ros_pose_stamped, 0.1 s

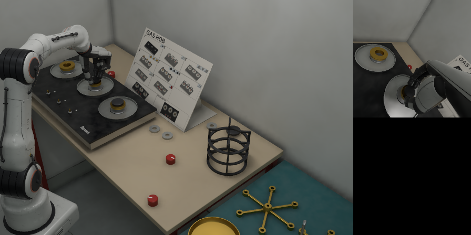R 700 203 111, -2 0 -100, 99 13 -2, 36, tips 21 38 176, 33 95 178, 9 96 177, -14 61 79, -31 60 72. Base. Camera -591 -940 1187, 69 39 -61, 49 -87 0
pose: {position: {x: 0.6996, y: 0.2027, z: 0.1107}, orientation: {x: -0.659, y: -0.752, z: 0.006, w: 0.007}}
gripper: {position: 0.0358}
thumb: {thumb_x: 0.0215, thumb_y: 0.0384, thumb_z: 0.1762}
index: {index_x: 0.0333, index_y: 0.0955, index_z: 0.1778}
middle: {middle_x: 0.0091, middle_y: 0.0956, middle_z: 0.1775}
ring: {ring_x: -0.0141, ring_y: 0.0614, ring_z: 0.0793}
little: {little_x: -0.0313, little_y: 0.0597, little_z: 0.0722}
base: {forward: 0.0000, left: 0.0000, turn_left: 0.000}

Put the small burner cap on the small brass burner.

pose: {position: {x: 0.6993, y: 0.2026, z: 0.1102}, orientation: {x: -0.659, y: -0.752, z: 0.007, w: 0.008}}
gripper: {position: 0.0362}
thumb: {thumb_x: 0.0215, thumb_y: 0.0374, thumb_z: 0.1762}
index: {index_x: 0.0333, index_y: 0.0965, index_z: 0.1778}
middle: {middle_x: 0.0091, middle_y: 0.0966, middle_z: 0.1775}
ring: {ring_x: -0.0142, ring_y: 0.0617, ring_z: 0.0789}
little: {little_x: -0.0308, little_y: 0.0597, little_z: 0.0722}
base: {forward: -0.0001, left: -0.0002, turn_left: 0.000}
